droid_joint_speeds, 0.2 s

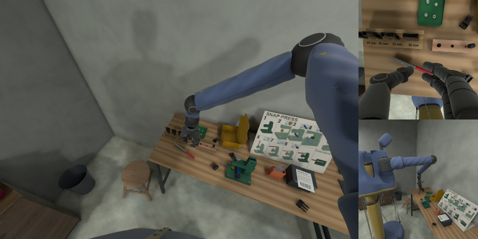R joints 99 9 -127 105 -53 -9 -77, 688 60 124, 15 3 -99, -16 -99 -5, 20, tips 0 -22 177, 15 20 178, -15 20 178. Torso joints 863. Base. Camera 138 13 882, 69 15 -70, 20 -98 0

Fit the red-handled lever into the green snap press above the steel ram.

[-0.16, -0.19, 0.10, -0.40, -0.20, 0.38, -1.31, 0.87, 0.000, 0.000, 0.000, 0.000, 0.000, 0.000, 0.000, 0.000, 0.000, -0.007, 0.000, 0.000, 0.00]
